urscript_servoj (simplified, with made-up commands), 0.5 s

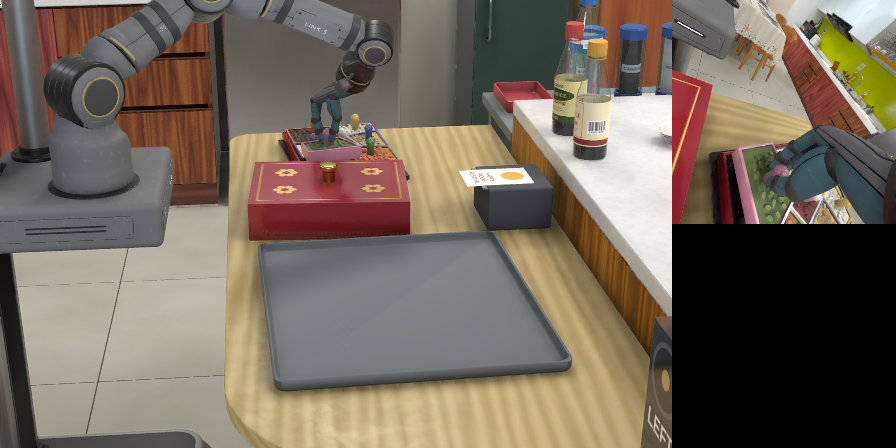R joints -36 54 -31 68 55 90 -134, 463 230 88, -1 -1 -100, -69 73 0, 6, tips 13 29 104, 20 47 106, 5 48 105. Torso joints 477. Base. Camera 338 -1766 745, 6 92 -39, 100 -8 -1
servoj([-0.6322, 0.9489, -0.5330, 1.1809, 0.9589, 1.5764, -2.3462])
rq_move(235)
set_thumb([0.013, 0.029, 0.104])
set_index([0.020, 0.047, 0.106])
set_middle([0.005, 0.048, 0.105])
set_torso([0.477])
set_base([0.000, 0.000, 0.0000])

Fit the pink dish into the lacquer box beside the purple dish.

servoj([-0.6437, 0.9850, -0.5603, 1.1729, 0.9906, 1.5721, -2.3215])
rq_move(255)
set_thumb([0.014, 0.039, 0.101])
set_index([0.019, 0.040, 0.104])
set_middle([0.005, 0.044, 0.102])
